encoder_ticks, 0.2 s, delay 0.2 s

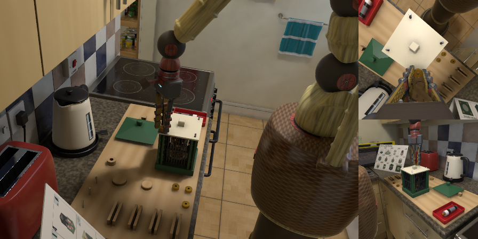R joints -25 10 36 97 0 36 149, 496 214 1111, 0 0 -100, -83 56 0, 22. Torso joints 423. Camera 115 1074 1738, 30 -79 -54, -90 -42 11
1766,2162,2461,3156,2045,2460,3746,22,423

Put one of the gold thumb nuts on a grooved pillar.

1769,2160,2462,3157,2052,2453,3954,37,423
